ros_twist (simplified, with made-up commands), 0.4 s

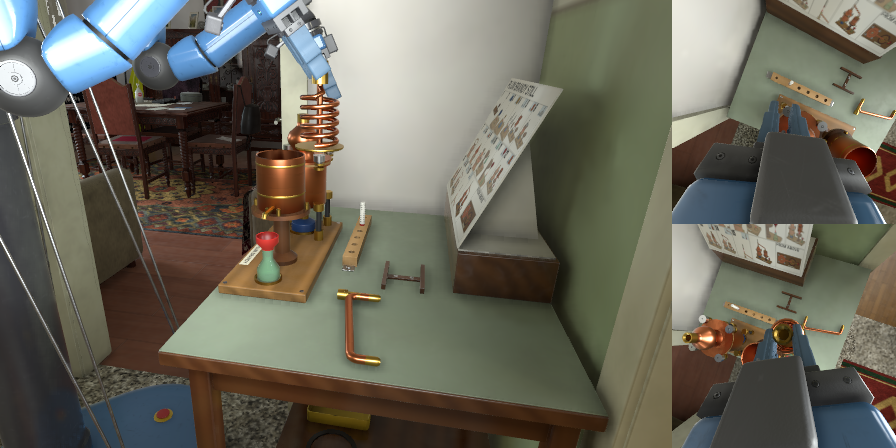R 483 -85 1160, 57 15 -81, 26 -96 1, 26. L 526 213 1100, 42 0 -91, 0 -100 0, 17. Base. Camera 473 -802 1176, 6 93 -35, 100 -6 2

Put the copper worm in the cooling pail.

right_twist: {linear: {x: -0.136, y: 0.157, z: -0.016}, angular: {x: 0.01, y: 0.00, z: 0.01}}
right_gripper: {position: 0.000}
left_twist: {linear: {x: 0.000, y: 0.000, z: 0.000}, angular: {x: 0.00, y: 0.00, z: 0.00}}
left_gripper: {position: 0.017}
cmd_vel: {linear: {x: 0.000, y: 0.000}, angular: {z: 0.000}}
